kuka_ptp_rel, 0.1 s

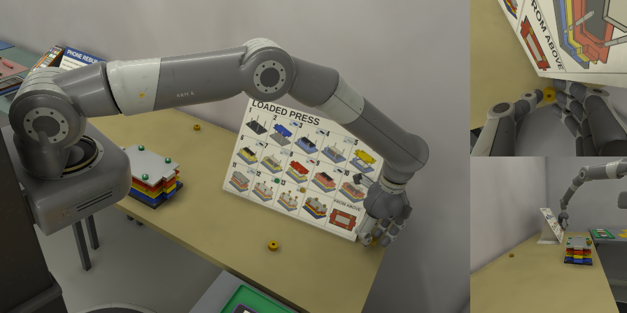R joints 32 74 -9 51 -7 64 -48, 654 -433 46, 2 -1 -100, 98 -17 2, 22, tips 0 -23 176, 30 16 177, 0 23 179, -30 16 177. Torso joints 856. Base. Camera -145 -646 794, 60 55 -58, 71 -70 7

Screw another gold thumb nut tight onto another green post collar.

PTP_REL {A1 0.02, A2 -0.92, A3 0.09, A4 0.92, A5 -0.15, A6 -0.01, A7 -0.55}
GRIP(7.4)
SET_middle({middle_x 0.0, middle_y 1.0, middle_z 0.9})
